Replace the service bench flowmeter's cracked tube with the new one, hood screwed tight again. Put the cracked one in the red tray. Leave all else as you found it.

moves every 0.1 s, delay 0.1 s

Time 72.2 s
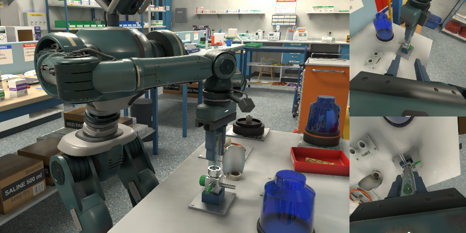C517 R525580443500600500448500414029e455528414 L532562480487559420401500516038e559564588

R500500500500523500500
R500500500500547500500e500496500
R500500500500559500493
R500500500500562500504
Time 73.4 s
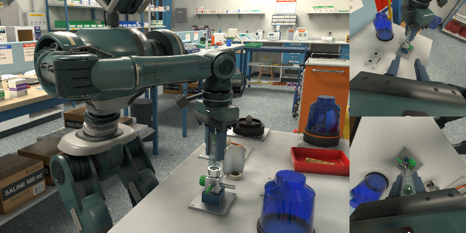C517 R524580443501600501459500591029e454527414 L532562480487559420401500516038e558564589

R501500500500561501500
R501500500500562501500
R501500500500562501500
R501500500500561501500
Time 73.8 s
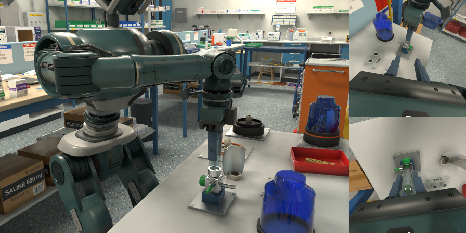C517 R524580443501600500545499590029e454526414 L532561480487559420401500516038e559564588

R501500500500562501500
R501500500500562501500
R501500499500562501500
R501500499500562501500
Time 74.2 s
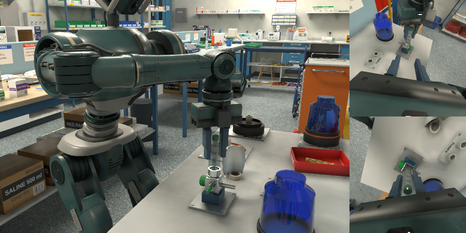C517 R524581443501600500598499522029e454526414 L532562480487559420401500516038e559564588

R501500499500561501500
R500500499500557501500e502496501
R500500499500537501500
hold
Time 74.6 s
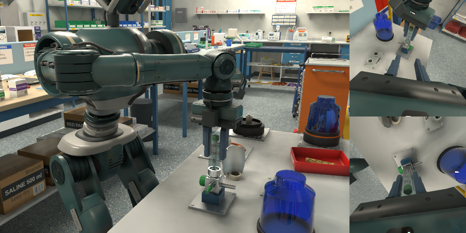C517 R524581443501600500582500443029e455525414 L532561480487559420401500516038e558564588

hold
hold
R500500500500501500510
R500500500500498500509
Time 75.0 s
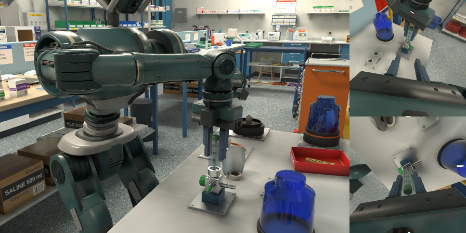C517 R524581443501600500579500439029e455524414 L532562480487559420401500516038e558563589

R500500500500478501500
R500500500500456501500
R500500500501444500500
R500500500501442500500
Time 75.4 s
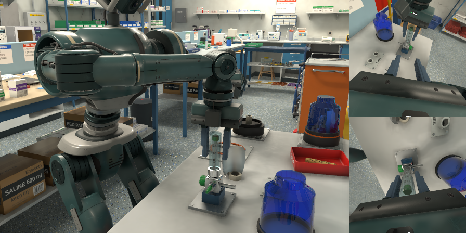C517 R525581443500600500597500475038e455525414 L532562480487559420401500516038e558563589

R500500500500441500500
R500500501500441500500
R500500501500441500500e500500500
R500500500500441500500
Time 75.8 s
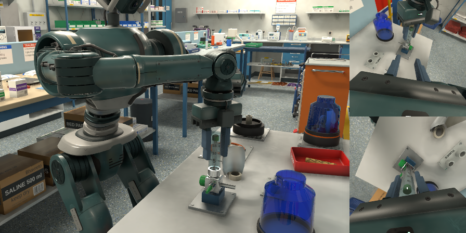C517 R525580443500600500583500556038e455526414 L532562480487559420401500516038e558563589

R500500500500441500500
R500501500501441500500
R500500500501441500500
R500500499500442500500
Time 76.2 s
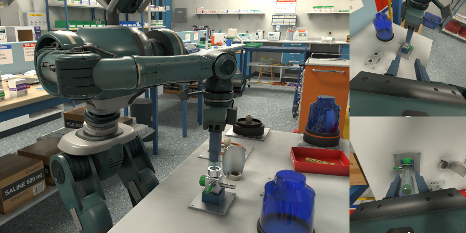C517 R525581443500600501502499600038e455527414 L532562480487559420401500516038e558563589

R500500499500441500500
R500500500501442500500e499497500
R500500500501441500500
R500500500500441500500
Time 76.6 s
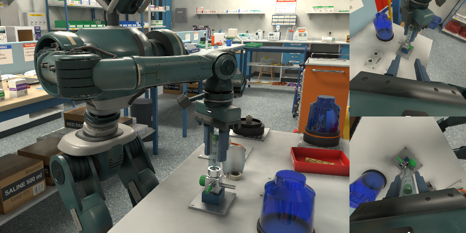C517 R525581443500600500434500575038e455527414 L532562480487559420401500516038e558563589

R500500500500441500500
R500500500501441500500
R500500500501442500500
R500500500501446500484
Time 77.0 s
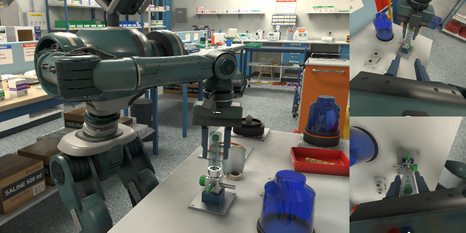C517 R525581443500600501401500489038e455528414 L532562480487559420401500516038e559564588

R500500500500466500500
R500500500500492500500
R501500500500522500500
R501500500500546500500
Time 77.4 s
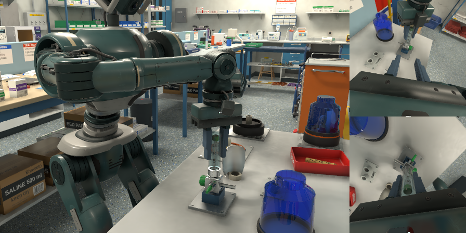C517 R524581443500600501406500465029e455528414 L532562480487559420401500516038e559564588

R501500500499557500500
R501500500499560500490e502495501
R501500500499560500500
R501500500499560501500
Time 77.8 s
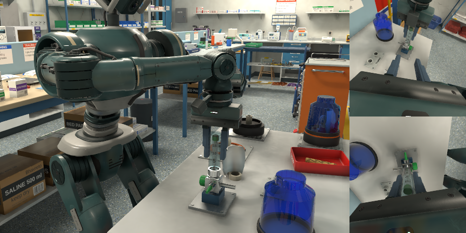C517 R524581443501600501415500552029e454527414 L532561480487559420401500516038e558563589

R501500500500560501500
R500500500500559501500
R500500500499559501500
R500500500500559501500
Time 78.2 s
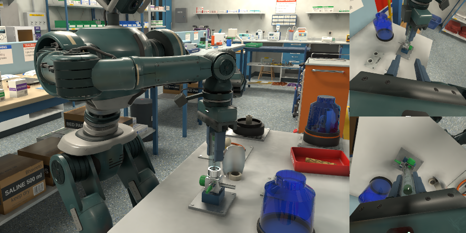C517 R524581443501600500485500599028e454527414 L532562480487559420401500516038e558563589

R501500500500559501500
R501500500500560501500e501494501
R501500500500560501500
R500500500500559501500
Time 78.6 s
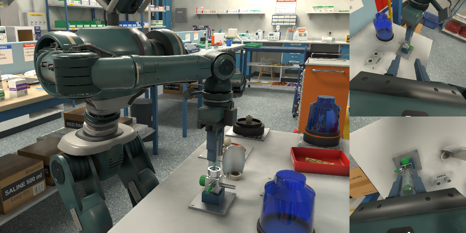C517 R524581443501600500556499583028e454526414 L532562480487559420401500516038e558563589

R500500500500559501500
R500500500500555501500
R501500500500535501500
hold
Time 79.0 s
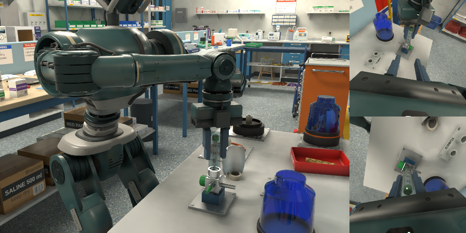C517 R524581443501600500598499518028e454525414 L532562480487559420401500516038e558563589

hold
hold
R500500500500509501500
R500500500500517501500
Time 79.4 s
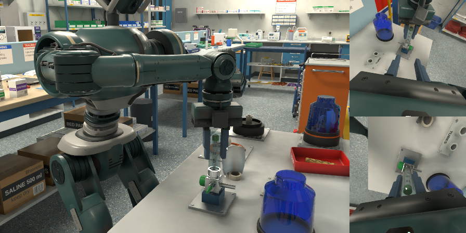C517 R524581443501600500599499512028e454525414 L532562480487559420401500516038e558563589

R500500500500520501500
R500500500500519501500
R500500500500513501500
hold
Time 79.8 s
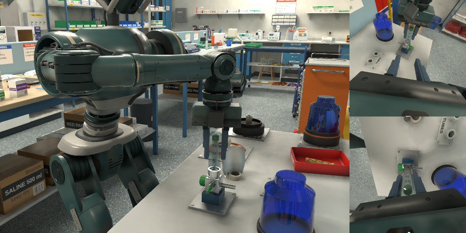C517 R524581443501600500599500486029e454525414 L532562480487559420401500516038e558563589

hold
R500500500500502501522
hold
hold
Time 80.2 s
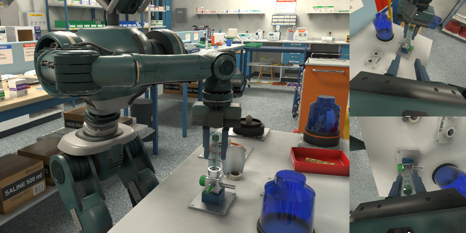C517 R524581443500600500599500484034e454525414 L532562480487559420401500516038e558563589

R500500500500501500500
hold
hold
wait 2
R500495500500500500505
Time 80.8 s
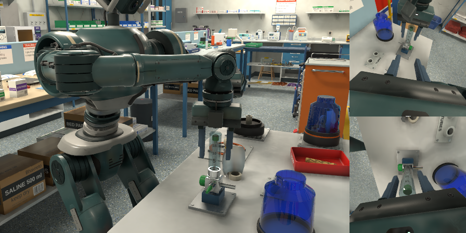C517 R524581443500600500599500483051e455525414 L532562480487559420401500516038e558563589

R500489500
R500480500
R500471501
R500460500499500499500
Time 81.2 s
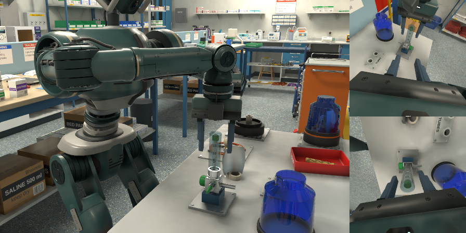C517 R524575443500600500599500483056e454523414 L532562480487559420401500516038e558563589

R501454499497499496500
R499458497494499492500
R494466494491499489500
R486478489488498485500
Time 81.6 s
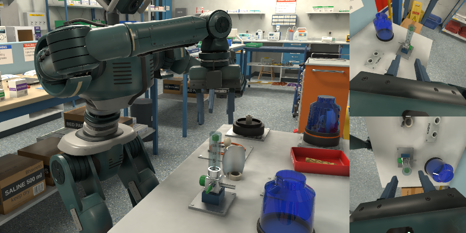C517 R524556441511599492598488485056e451513414 L532562480487559420401500516038e558563589

R478488485487498482500
R472496483486498482500
R470497483485498482500
R469498482484498482500
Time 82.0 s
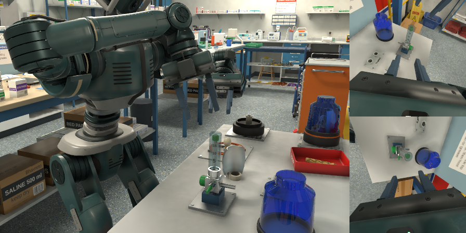C517 R515553436533591476593464492056e436513409 L532562480487559420401500516038e558563589

R466498482485498483500
R467498484488498486500e445511499
R470498486491499490500
R479498490494499494500
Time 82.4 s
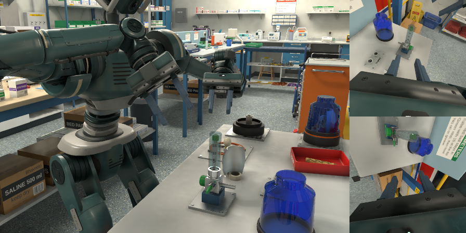C517 R501551429554575461582443503056e413517406 L532562480487559420401500516038e558564589

R487500494497499497500
R494500497499500499500
hold
R500500500
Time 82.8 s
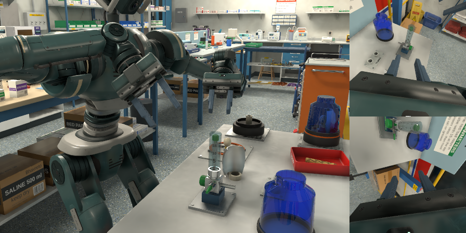C517 R496551427557571459579439506056e402520408 L532562480487559420401500516038e558564589

hold
hold
hold
hold
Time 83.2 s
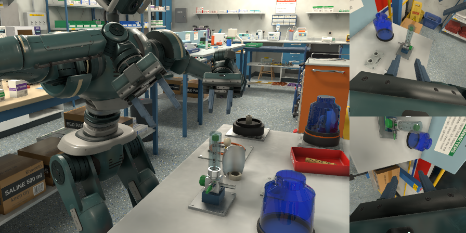C517 R496551427557571459579440506056e403520408 L532562480487559420401500516038e558564589

hold
hold
hold
hold
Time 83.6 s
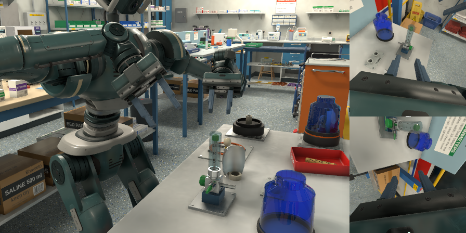C517 R496551427557571459579440506056e403520408 L532562480487559420401500516038e558564589

done
